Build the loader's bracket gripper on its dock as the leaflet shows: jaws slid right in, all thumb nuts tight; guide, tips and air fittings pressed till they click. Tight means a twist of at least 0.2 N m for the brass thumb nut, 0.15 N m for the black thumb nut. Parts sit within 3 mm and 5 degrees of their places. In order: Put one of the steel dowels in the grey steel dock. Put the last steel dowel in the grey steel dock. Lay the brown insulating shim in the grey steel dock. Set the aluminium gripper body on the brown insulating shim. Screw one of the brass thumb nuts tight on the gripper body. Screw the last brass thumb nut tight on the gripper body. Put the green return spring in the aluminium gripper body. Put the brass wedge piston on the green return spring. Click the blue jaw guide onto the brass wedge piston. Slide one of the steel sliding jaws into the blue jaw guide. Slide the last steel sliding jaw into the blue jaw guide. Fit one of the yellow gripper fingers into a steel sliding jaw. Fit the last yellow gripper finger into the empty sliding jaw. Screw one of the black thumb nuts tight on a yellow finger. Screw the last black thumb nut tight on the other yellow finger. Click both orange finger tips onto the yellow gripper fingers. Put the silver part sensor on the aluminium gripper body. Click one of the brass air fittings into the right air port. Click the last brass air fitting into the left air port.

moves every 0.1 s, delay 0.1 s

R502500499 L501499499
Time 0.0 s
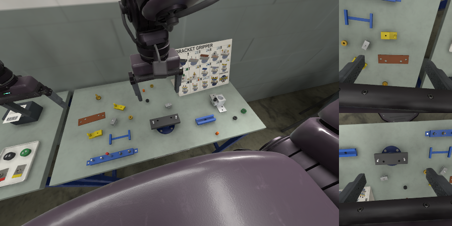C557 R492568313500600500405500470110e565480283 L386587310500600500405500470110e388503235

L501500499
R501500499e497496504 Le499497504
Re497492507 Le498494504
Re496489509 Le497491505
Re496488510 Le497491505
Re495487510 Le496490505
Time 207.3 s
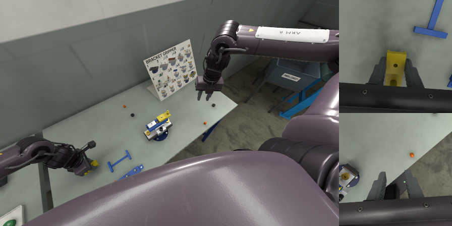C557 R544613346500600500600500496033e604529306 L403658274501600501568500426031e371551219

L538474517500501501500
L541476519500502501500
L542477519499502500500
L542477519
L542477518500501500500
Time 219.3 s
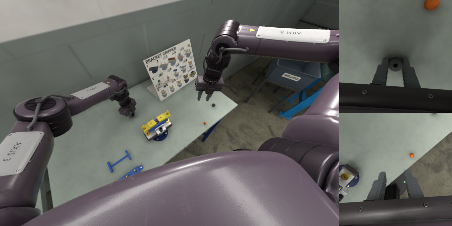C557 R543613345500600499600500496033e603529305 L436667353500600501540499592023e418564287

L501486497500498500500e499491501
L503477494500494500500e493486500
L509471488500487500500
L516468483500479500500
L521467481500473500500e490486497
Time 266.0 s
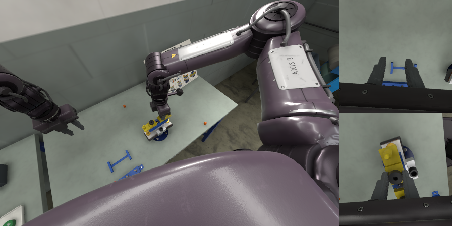C557 R490626327499600501511501401024e560529326 L400613301500600500580500560033e376525233

R502499498500555500500e497498500
R501499499499555500500
R501499499499551500500e498503501
R502499499499531500500
R502498499500510500500
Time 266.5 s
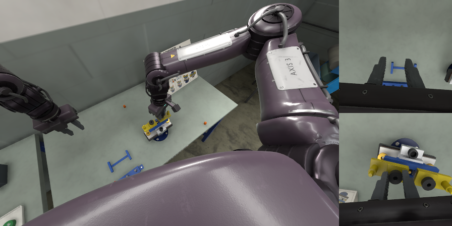C557 R490626327500600500437500423024e559530326 L400613301500600500580500560033e376525233

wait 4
R502498499500500500510
R502498499500500500506
hold
hold
hold
R501500499
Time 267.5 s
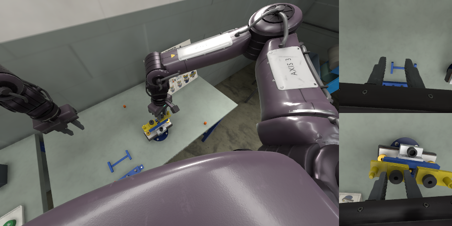C557 R490625327500600501436501423030e560530326 L400613301500600500580500560033e376525233

R501500499500488500500e497496499
R501500499500466500500
R500499499500450500500e495488497
R501499499500446500500
R501499499500446501500
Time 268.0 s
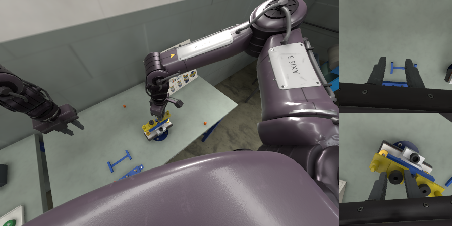C557 R490625327500600500487500401030e558525325 L400613301500600500580500560033e376525233

R501500499500446501500e496489497
R502500499500446500500
R501499499500446500500
R501499499500446500500e493488495
R501499499500445500500
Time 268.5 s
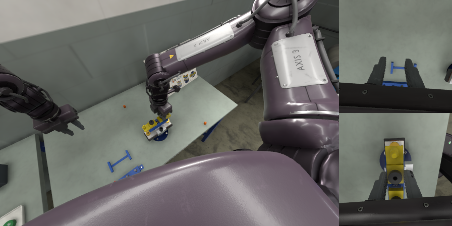C557 R490626327500600500579500438030e555519323 L400614301500600500580500560033e376526233

R502499499500445501500
R502499499500446501500e493487494
R502499500500446501500e494493497
R501500500500446500500
R501500499500446500500e498502501
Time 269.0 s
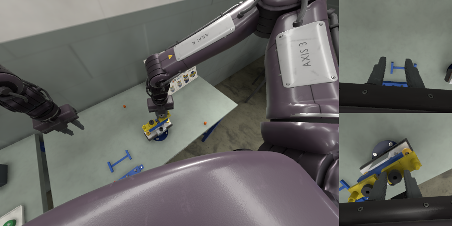C557 R490626327500600499593501538030e552513320 L400613301500600500580500560033e376525233

R501499499501446501500
R502499499500446501500e500502501
R502499499500446500500
R501500499500446500500e498502501
R501500499500445500500
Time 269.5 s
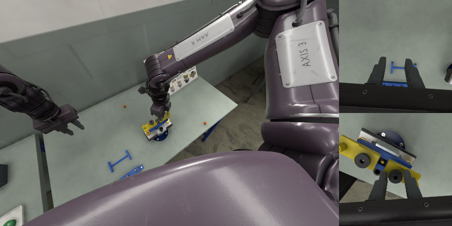C557 R490626327500600499514501599030e552514320 L400613301500600500580500560033e376525233

R502500500500445500500e499502501
R501499500500446501500
R501499500500446501500e499502501
R502499499500446500500
R502500499500459500470e496498499
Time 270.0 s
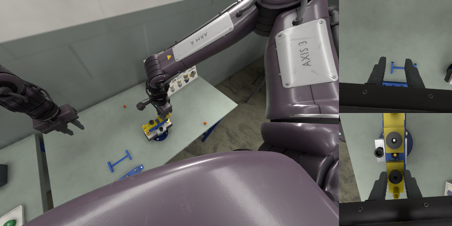C557 R490626327501600500415501553030e552513320 L400613301500600500580500560033e376525233

R501499499500480500500
hold
hold
hold
hold
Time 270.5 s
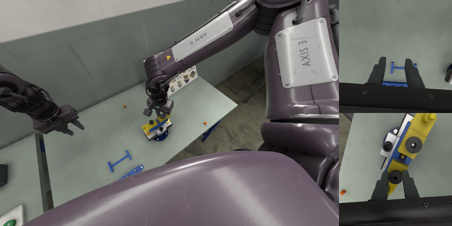C557 R490626327501600500407501538024e551512319 L400614301500600500580500560033e376525233

R502500499500513500500
R502500499500535500500
R502500499500549500500
R502500499500553500500
R502500499500554500500
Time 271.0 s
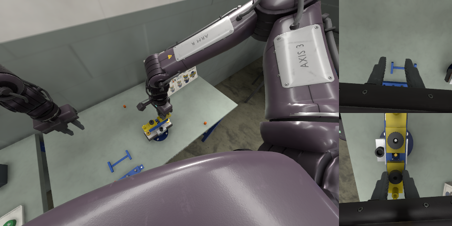C557 R490626327500600499450501587024e555517322 L400614301500600500580500560033e376525233

R502500499500555499500e503512505
R502499499500555499500
R502499499500554499500
R502499498500554500500
R501499498500554500500e504512504
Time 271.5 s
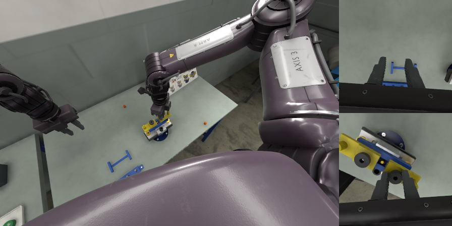C557 R490626327499600499559501581024e558525324 L400613301500600500580500560033e376525233

R501499498500554500500
R501499498500554500500
R501499499499555500500e501509502
R501499499499555500500e499504501
R502499498499554499500e496499500
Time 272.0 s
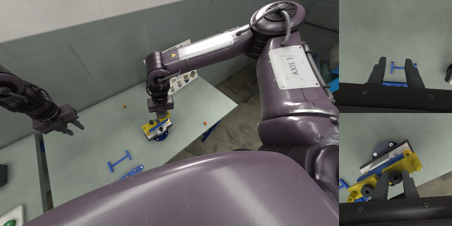C557 R490625327499600500600501500024e560529326 L400613301500600500580500560033e376525233

R502499498500554499500
R501499498500554500500e497499500
R501499498499554500500
R502499499499555500500e498501500
R502499499499555500500e497497499
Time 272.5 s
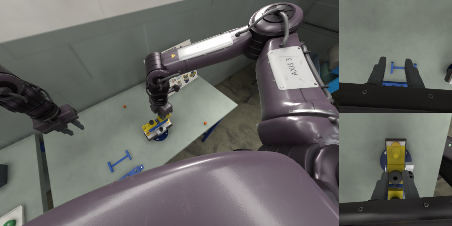C557 R490625327499600500541501409024e560529326 L400613301500600500580500560033e376525233

R502499499500554500500
R502499499500554500500e497499500
R502499499499554500500
R502499499499555500500e497500500
R501499499500555500500e495495499
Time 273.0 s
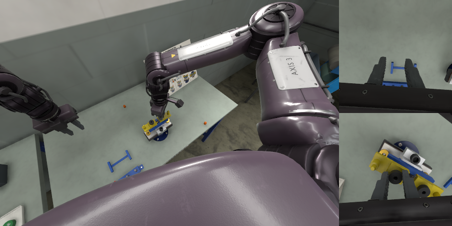C557 R490626327500600500450500413024e560529326 L400613301500600500580500560033e376525233

R501499499500554500500
R501499499500542500500
R502499499500520500500
hold
hold
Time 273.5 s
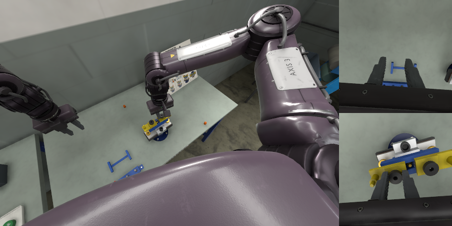C557 R490626327500600501410501456024e560531326 L400613301500600500580500560033e376525233

hold
R501499499500500500510
R501499499500500500506
hold
hold
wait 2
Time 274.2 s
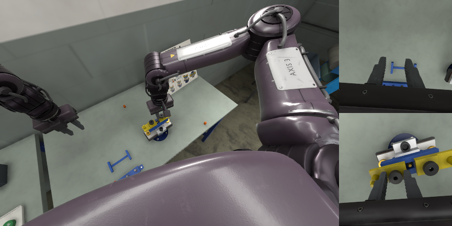C557 R490625327500600501410501456030e559531326 L400613301500600500580500560033e376525233

R502499499500488500500
R502499499500465500500e497492498
R501500499500450500500
R501500499500446500500e495488497
R502499499500446500500
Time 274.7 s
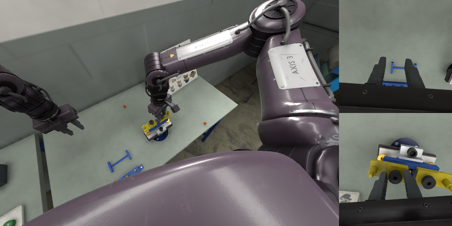C557 R490625327500600501467501406030e558526325 L400613301500600500580500560033e376525233

R501499499500446500500
R501500499500446500500e495489497
R502500500500446500500
R501499499500446500500e493486495
R501499499500446501500
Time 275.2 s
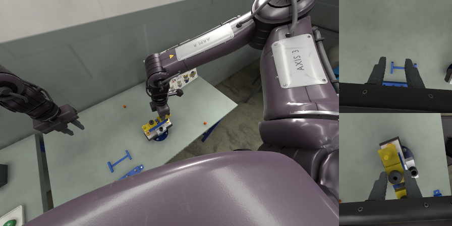C557 R490626327500600500556500417030e556520323 L400613301500600500580500560033e376525233

R501499499500446501500
R501499499500446500500e492488495
R502499499500445500500
R501499500500445500500e494494497
R501500500500446500500
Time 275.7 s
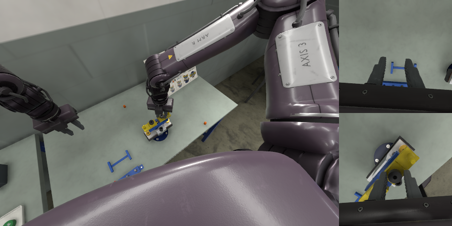C557 R490626327500600499598500518030e553514320 L400613301500600500580500560033e376525233

R502500499500446501500e499502501
R502499499500446501500
R502499499500446500500e499502501
R501499499500446500500e498503501
R501500499500446500500e500504502
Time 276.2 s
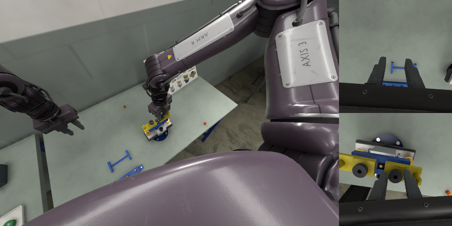C557 R490625327500600499544501590030e552513320 L400613301500600500580500560033e376525233

R501499499500445501500
R501499499500446501500e499501501
R502499500500446500500
R502500500500446500500e498502501
R501500499500445500500
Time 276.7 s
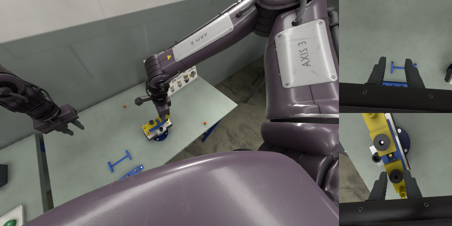C557 R490626327501600499436501577030e552513320 L400614301500600500580500560033e376525233

R501500499500446500500e499502501
R501499499500458500470
R502499499500480500500
hold
hold
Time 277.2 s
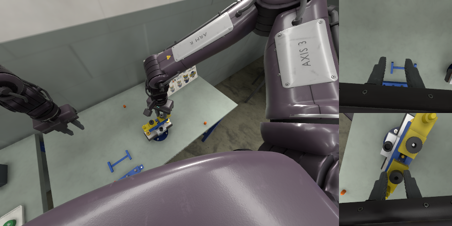C557 R490625327501600500407501537024e552513320 L400613301500600500580500560033e376525233

hold
hold
R502500500500513500500
R502500499500535500500
R502500499500550500500
R501500499500553500500
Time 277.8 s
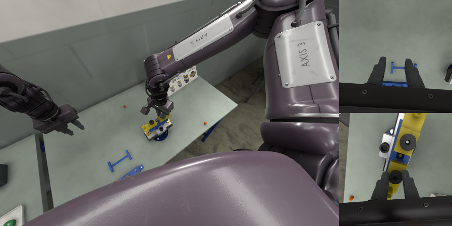C557 R490625327501600500434501575024e554516321 L400613301500600500580500560033e376525233

R502500499500554500500
R502500498500554500500
R502500498500554500500
R502500498500554499500e501511504
R502500498499554499500
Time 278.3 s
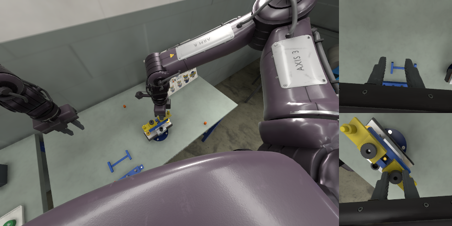C557 R490626327500600500531501595024e558524324 L400613301500600500580500560033e376525233

R502500498499555500500
R502500498500555500500
R502499498500554499500e500510503
R501499498499554499500
R501500498499554499500e496499500
